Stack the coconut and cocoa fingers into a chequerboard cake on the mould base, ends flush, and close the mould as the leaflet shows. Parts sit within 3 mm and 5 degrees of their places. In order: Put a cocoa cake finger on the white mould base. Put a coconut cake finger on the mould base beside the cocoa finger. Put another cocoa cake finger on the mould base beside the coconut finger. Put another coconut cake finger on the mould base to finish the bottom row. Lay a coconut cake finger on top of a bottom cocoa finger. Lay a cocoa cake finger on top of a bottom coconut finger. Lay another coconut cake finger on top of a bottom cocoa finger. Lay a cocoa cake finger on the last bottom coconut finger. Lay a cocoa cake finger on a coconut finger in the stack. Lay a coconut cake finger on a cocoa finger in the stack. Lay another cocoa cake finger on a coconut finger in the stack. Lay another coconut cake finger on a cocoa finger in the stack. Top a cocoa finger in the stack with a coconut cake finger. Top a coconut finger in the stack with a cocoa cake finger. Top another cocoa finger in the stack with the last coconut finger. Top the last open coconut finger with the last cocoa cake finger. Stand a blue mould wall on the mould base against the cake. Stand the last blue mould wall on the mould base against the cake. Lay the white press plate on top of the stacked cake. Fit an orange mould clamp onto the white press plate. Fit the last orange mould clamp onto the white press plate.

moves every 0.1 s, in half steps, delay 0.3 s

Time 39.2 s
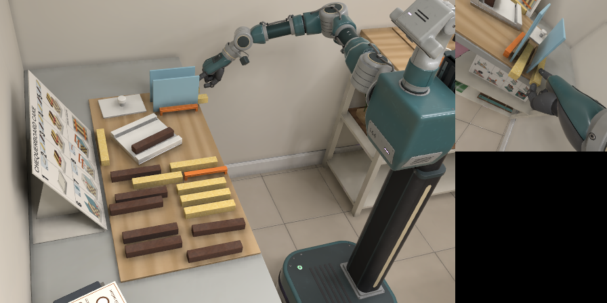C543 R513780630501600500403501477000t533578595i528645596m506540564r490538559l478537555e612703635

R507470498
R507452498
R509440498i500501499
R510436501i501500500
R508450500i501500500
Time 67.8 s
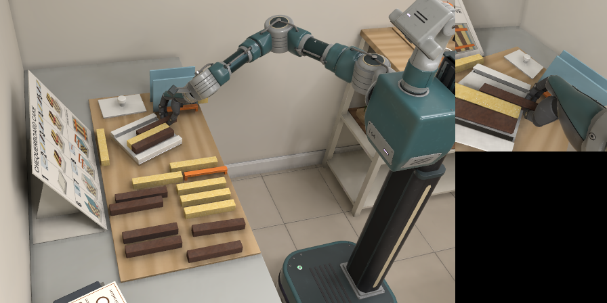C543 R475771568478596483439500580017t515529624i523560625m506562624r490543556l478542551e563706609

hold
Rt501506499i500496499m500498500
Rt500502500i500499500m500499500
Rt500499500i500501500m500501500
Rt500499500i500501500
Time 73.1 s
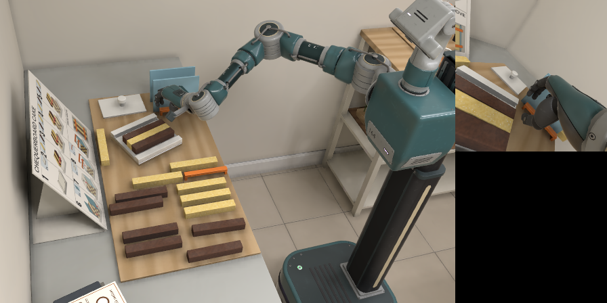C543 R474765573472591532441458569040t514519624i524574626m506574625r490540566l479539560e554706599

R602496522480516496500e553494555
R602498530478516498500e563494560
R599500538478516498500
R589502553480516498500
R571504571480516498500
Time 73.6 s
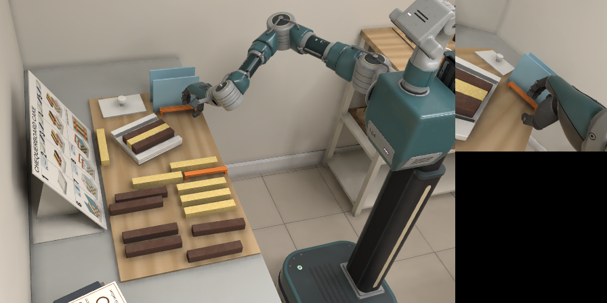C543 R497764577477595520449471581040t514519624i524574626m506574625r490540566l479539560e565705611

R537510588479514500500
R501512596479514500500
R469512591479514500500
R455510576481514501500
R458506556487510502500
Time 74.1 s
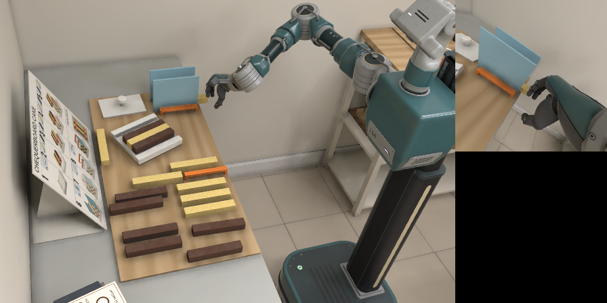C543 R513765594479598504461488591040t514519624i524574626m506574625r490540566l479539560e586702627

R470502537491508502500
R486500519
hold
R501498498
hold
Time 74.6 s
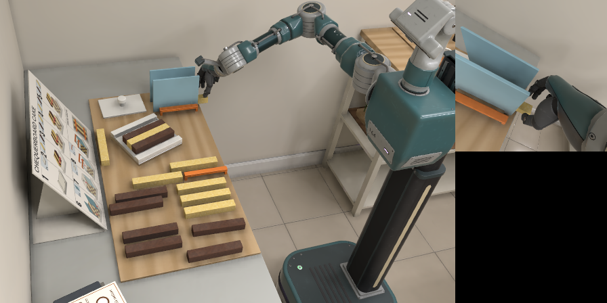C543 R503768609479598493470500595040t514519624i524574626m506574625r490540566l479539560e591701629

hold
hold
R504520495513502506500t501503500i500496499m500498500
R504542493522506509500t501505500i500494499m500496500
R505546491519504508500i500495500
R503532497t500504500i500497500m500496500
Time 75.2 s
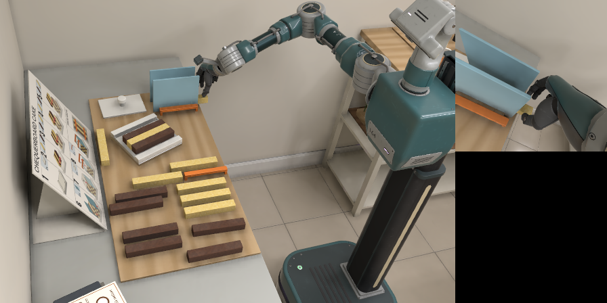C543 R503768610479598494470500595040t514519624i524574626m506574625r490540566l479539560e591701629

R504516499t500504500i500497500m500496500
Ri500496500m500496500
Rt500504500i500496500m500496500
Rt500504500i500496500m500496500
Rt500501500i500501500m500496500
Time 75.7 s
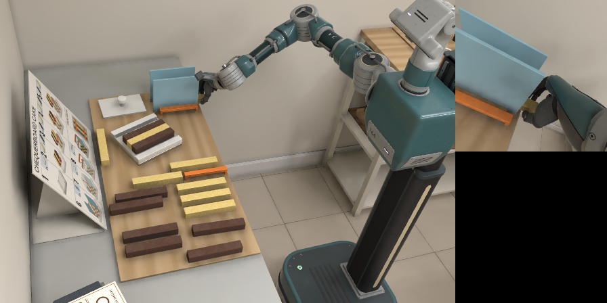C543 R503776609474597505473488595028t515525624i524568625m506569625r490540566l479539560e586704627

Rt500501500i500499500m501500500
Rt500506498i500497499m500499499r500500499l500500499
Rt501511497i499495499m500497498r500500497l501500497
hold
Ri499495499m500496499r500500497
Rr500500497l500500497
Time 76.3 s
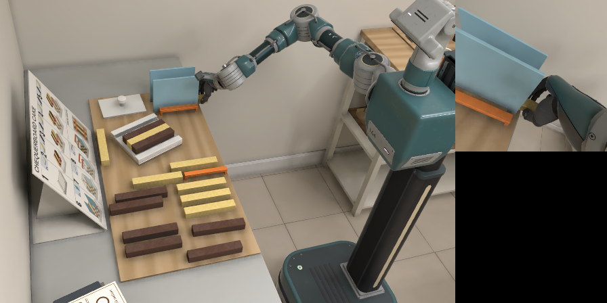C543 R503776609475597504473488595022t515528624i524565625m506565625r490540565l479539559e586704627

hold
Rm500496499r500500497
R502494499r500500497l500501498
R502474499
R502448499
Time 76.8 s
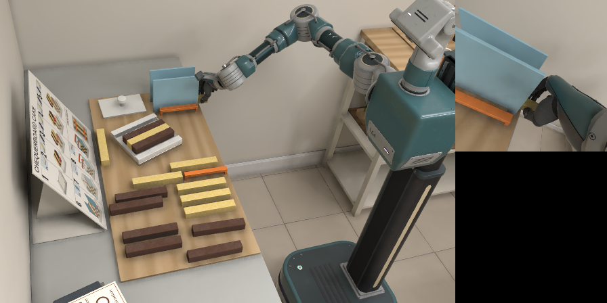C543 R503776609475597504472488595019t515530624i523563625m507564625r491540561l479539555e586704627

R502420499i500496499r499501498l500501498
R502404499
R502392499
R501388496r500502499l500501499
R501386496
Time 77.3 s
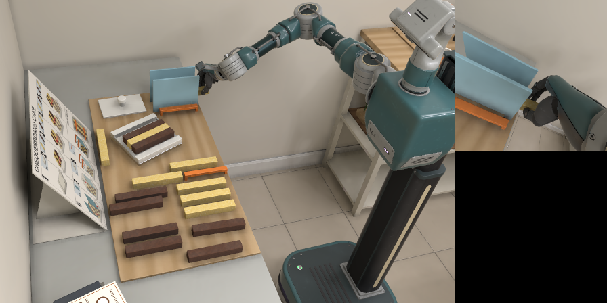C543 R503765609474597505472488595018t515530624i524563625m507563625r490540557l479541552e589702628

R498388493
R487394480498494499500
R473406465498488499500
R452444444500482500500
R438488427502478501500
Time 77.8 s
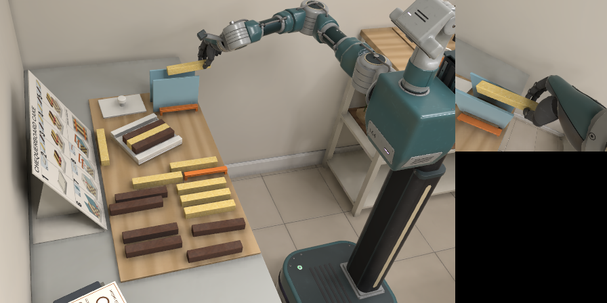C543 R502736608474596505472488595018t515530624i524563625m507563625r490542556l478542551e591700629

R431528421502476501500
R436548427502476501500
R439558430499476502500
R441560432499476502500
R443566433499478502500
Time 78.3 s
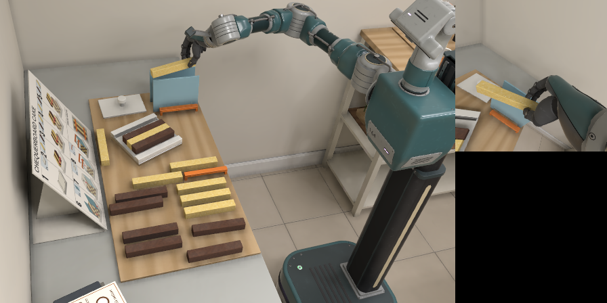C543 R488731592475597500455488589018t515530624i524563625m507563625r490542556l478542551e577699622

R446570436499480502500e456488464
R458578450499484502500
R473576471501488502500
R491572487
R499552496
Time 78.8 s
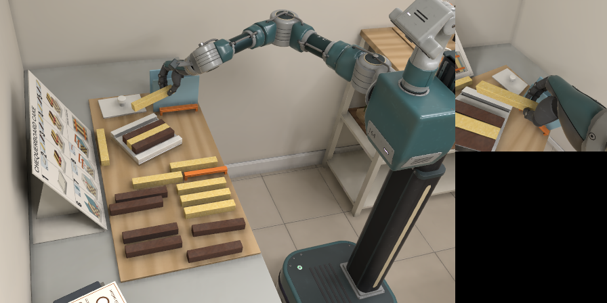C543 R473748575475597495439488578018t515530624i524563625m507563625r490542556l478542551e565702612

R502526499
R502508499
hold
hold
hold
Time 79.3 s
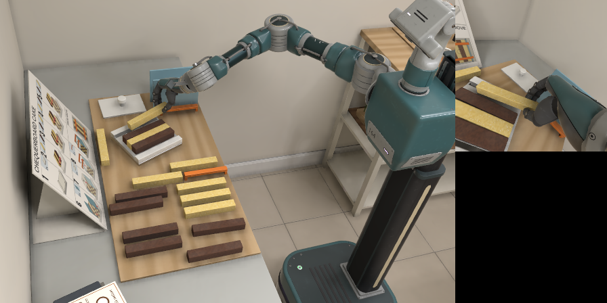C543 R470761572475597494436488576018t515530624i524563625m507563625r490542556l478542551e562705609

R504516501492502506500
R505532504486502513500
R505538504
R505532497496500505500
R504524495
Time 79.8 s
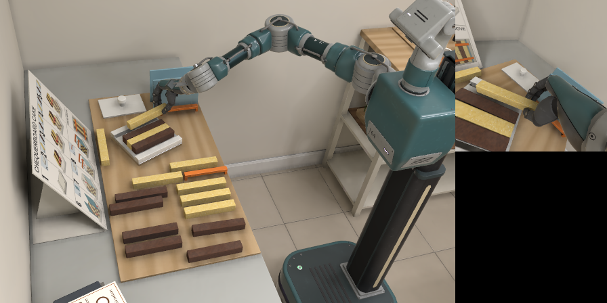C543 R470764572473596491437489577018t515530624i524563625m507563625r490542556l478542551e563705609

R504516495
R502508499
R504506499
hold
hold
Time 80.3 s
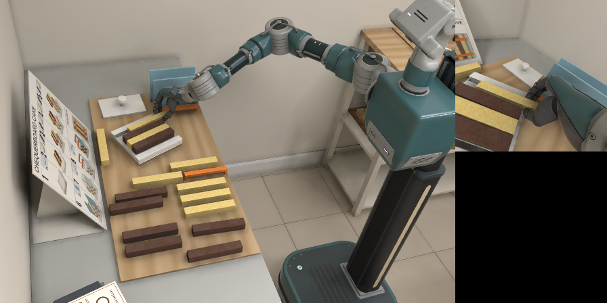C543 R471770572469594488438489578018t515530624i524563625m507563625r490542556l478542551e564708610

hold
Rt501504499i500498499m500498499
Rt500499500i500499500m500499500
Ri500501500m500501500
Rt500499500i500502500m500502500
Rt500498500i500503500m500503500
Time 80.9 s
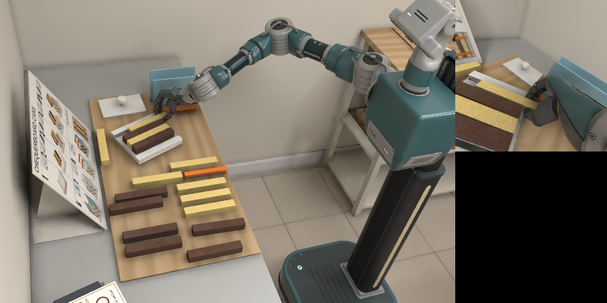C543 R471771572469594488438489577018t516530624i524563625m507563624r490542556l478542551e564709610

Rt500498500i500503500m500503500
Rt500492500i500509500m500509500r500500503l500499503
Rr500499504
Rr500498507l501498506
Rl500499503
Rt500499501m500501501r500500504l500500503
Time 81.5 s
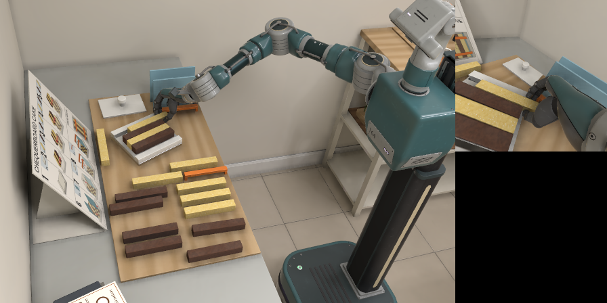C543 R471771572469594488438489577028t515526624i524568625m507568625r490542556l478542551e564709610

Rr500500502l500500502
R508496502504498499500r500500502
R517494511509494498500r500500502
R523494515516486496500l501500501e513488514
R523494515523482494500r500500501
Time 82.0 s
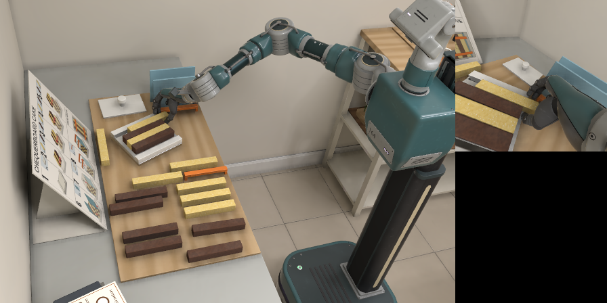C543 R471771572469594488438489577040t515520624i524574625m507574625r490541564l478540557e564709610

R518494510526478495500
R519494508529478494500l500499501
R512494508529478494500
R500494506529478494500
R488496507529476494500
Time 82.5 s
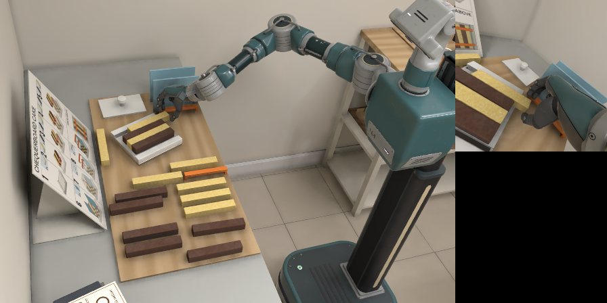C543 R475770576473596499428480567040t515520625i524574625m507575626r490540566l479540559e567707613

R484496506529476494500
R485496508529478494500
R487496509528478496500
R487496502521482498500
R485496494506490502500
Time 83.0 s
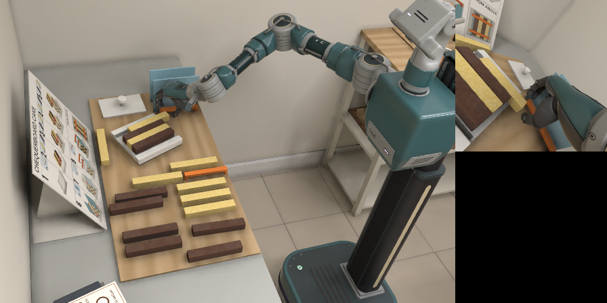C543 R474770579476595519415470544040t515520625i524574625m507575626r490540566l479539560e566706613

R485498487493496504500
R489498488488500505500
R491498489490500505500
R489498488490500505500
R488498490491500503500
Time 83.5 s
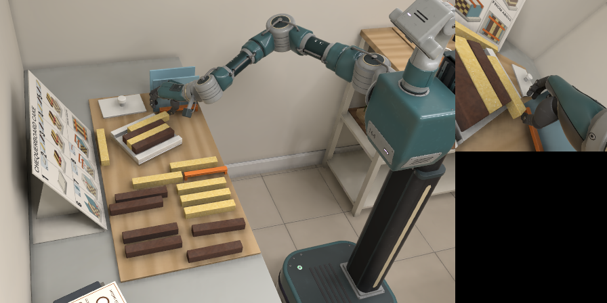C543 R470769579474593527410466529040t515520625i524574625m507575626r490540566l479539560e565706611

R488498490491500503500
R491498489491500503500e493496494
R491498489490500505500
R490496491493500504500
R494498492495500503500
